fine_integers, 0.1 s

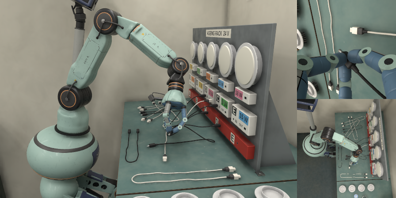R 371 -289 902, -21 -57 -80, 59 57 -57, 6, tips 0 -8 142, 11 4 144, -12 4 144. Base. Camera 247 -1053 1252, 6 96 -29, 100 -7 -4
37150,-28939,90207,-10427,-27855,10036,595,0,-832,14200,1108,413,14377,-1198,448,14368,0,0,0

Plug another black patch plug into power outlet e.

38416,-29594,90184,-7153,-29642,10685,0,0,-566,14078,-876,78,13184,801,49,13266,1,-22,0
